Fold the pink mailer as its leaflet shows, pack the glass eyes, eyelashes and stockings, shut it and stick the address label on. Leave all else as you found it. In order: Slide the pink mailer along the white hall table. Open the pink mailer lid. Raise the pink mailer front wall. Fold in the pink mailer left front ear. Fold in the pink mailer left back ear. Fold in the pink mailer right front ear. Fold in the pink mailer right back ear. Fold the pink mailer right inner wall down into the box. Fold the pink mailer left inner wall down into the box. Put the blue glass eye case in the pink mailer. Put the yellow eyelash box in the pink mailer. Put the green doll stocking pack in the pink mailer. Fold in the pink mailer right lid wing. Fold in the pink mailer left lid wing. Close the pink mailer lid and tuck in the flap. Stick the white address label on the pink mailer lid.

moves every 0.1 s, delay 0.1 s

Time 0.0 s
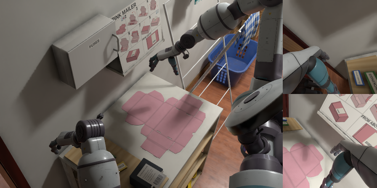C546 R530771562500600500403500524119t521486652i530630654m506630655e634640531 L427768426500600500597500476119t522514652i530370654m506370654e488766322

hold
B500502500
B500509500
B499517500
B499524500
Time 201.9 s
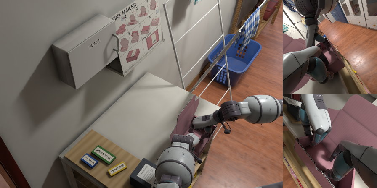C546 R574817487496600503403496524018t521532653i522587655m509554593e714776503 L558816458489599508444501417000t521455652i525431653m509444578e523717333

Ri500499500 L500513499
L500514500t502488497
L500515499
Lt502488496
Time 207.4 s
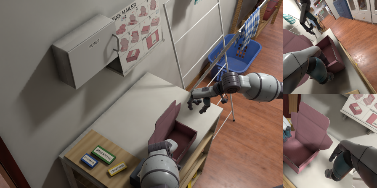C546 R572793512490599496408493539018t521531653i522586655m509554593e714767514 L532817449488599507452500412002t519459653i525430653m509443578e523713323

L500464498i499488501m500502509
L497465494500499499500i499493500m500504507
L493471489500498499500i499497500m500501507e500483484
L488480481499497499500m500500506e502485479
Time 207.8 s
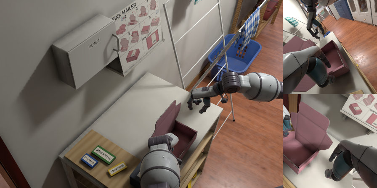C546 R572793512490599496408493539018t521531653i522586655m509554593e714767514 L531803448488599507453500412018t521470653i523415654m509446587e523706318

L482484474499496498500m500500503e506488473
L477485464500494497500m500499502e510489464
L473483456500493497500e513487458
L472484454499493498500
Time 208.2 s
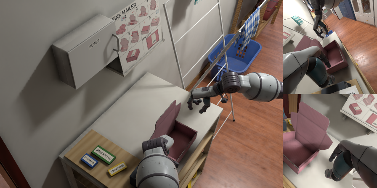C546 R572793513490599496408493539018t521531653i522586655m509554593e714767514 L524794437490599506458501409020t521470653i522414654m509446592e525700306

L473484458499494498500
L481489470499495498500
L488494482
L494498492500499499500
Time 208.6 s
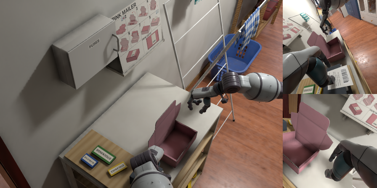C546 R572793512490599496408493539018t521531653i522586655m509554593e714767514 L514788420492600505466502406020t521470653i522414654m509446593e532696290

hold
hold
hold
hold
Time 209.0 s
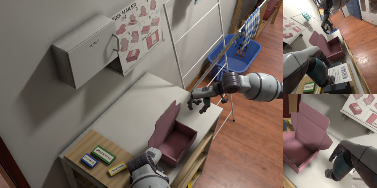C546 R572793512490599496408493539018t521531653i522586655m509554593e714767514 L512787417493600505468502405020t521470653i522414654m509446593e532696288

hold
L500499501
hold
L500499500
hold
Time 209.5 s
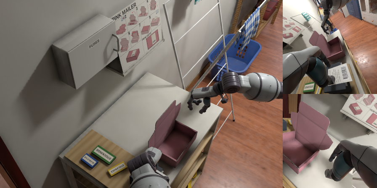C546 R572793512490599496408493539018t521531653i522586655m509554593e714767514 L512787417493600505468502405020t521470653i522414654m509446593e532696288

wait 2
Lt500501501i500497501m499500501
Lt500510502i500487502m499502511
Lt500525502i502473502m498486539
Lt501532500i505465499m497449556
Lt501531497i503472497m498433546
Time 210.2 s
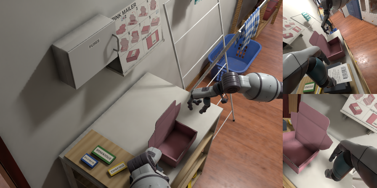C546 R572793512490599496408493539018t521531653i522586655m509554593e714767514 L512787417493600505468502405050t521487655i523393657m507441622e532696288

Lt500521497i506484497m499448520
Lm500474502
Lm500485499
hold
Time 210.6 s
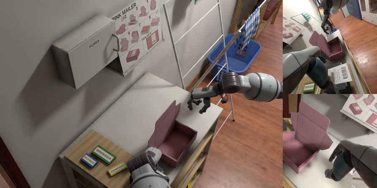C546 R572793512490599496408493539018t521531653i522586655m509554593e714767514 L512787417493600505468502405119t521514652i530371654m505377654e532696288

hold
Rt500498501i500502500
Rt500489502i500513502m499501513
Rt500474502i500527501m498512537
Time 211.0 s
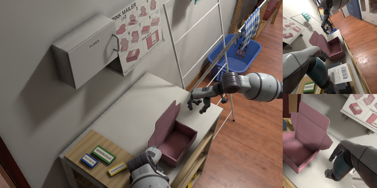C546 R572793512490599496408493539021t521529653i522587655m509554594e714767514 L512787417493600505468502405119t521514652i530370654m505370654e532696288

Rt500467500i504532499m496547555
Rt500468497i503528496m498571544
Rt500479496i507518497m499561521
Ri505508499
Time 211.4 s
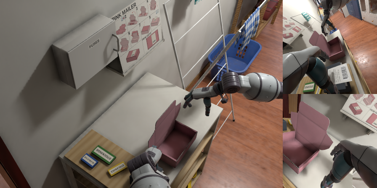C546 R572793512490599496408493539104t521493653i525624654m505611654e714767514 L512787417493600505468502405119t521514652i530370654m505370654e532696288

Rt500496499i503503500m500511500
Ri501500500
hold
hold
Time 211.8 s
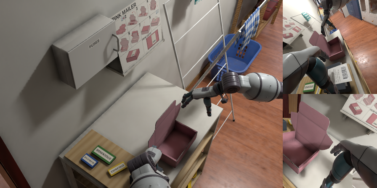C546 R572793512490599496408493539119t521486652i530630654m505630655e714767514 L512787417493600505468502405119t521514652i530370654m505370654e532696288

hold
Rt500503501i500494501m500496499 L491500504500496500500t500497501i500506501m500504500
Rt500507501i500490501m500493499 L480501508500490500500t500493501i500507501m500508500e495497509
Rt500510502i500488501m500490500 L465502515499483500500t500490501i500507500m500510500
Rt500511500i500490500m500490500 L451503521499477500500t500494500i500505500m500506500
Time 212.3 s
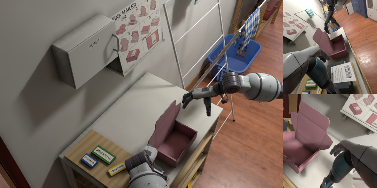C546 R572793512490599496408493539111t521491653i530621655m505625654e714767514 L506787419493600503478502402112t521509653i530377655m506375654e531695290

Rt500510500i500490500m500489500 L443504524500473499500t500499500i500501500m500501500
Rt500510500i500490500m500489500 L440504525501471500500t500493501i499505501m500503500e487500531
Rt500510500i500489500m500489500 L439503525500470501500t500497500i500502500m500502500e486499535
Rt500511500i500489500m500490500 L439503525500470501500t500495501i500503501e487502539
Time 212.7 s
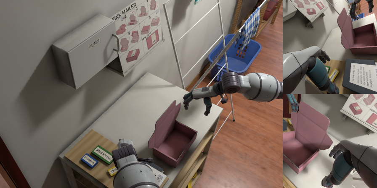C546 R572793512490599496408493539084t521504653i530608655m506611654e714767514 L481789429495600500519501402100t521502654i530382655m506380654e526696302

Rt500510500i500489500m500490500 L439503526500471501500t500502500i500499500e488505542
Rt500510500i500490500m500489500 L439503526500471501500e490507546
Rt500510500i500489500m500489500 L441505524500472501500i500499499e491509549
Rt500509500i500494500m500489500 L445504522500474502500e494509549
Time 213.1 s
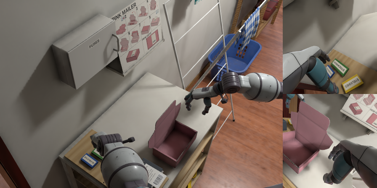C546 R572793512490599496408493539058t521517653i530594655m506597654e713767514 L455791440497600497559499419100t521502654i530382655m506381654e520698321

Rt500509500i500494500m500495500 L456508518499479502500e497510544
Rt500508500m500495500 L469513513499484502500e499511536
Rt500503500m500496500 L482524507500491502500e501514525
Rt500499500m501500500 L491530503500496502500
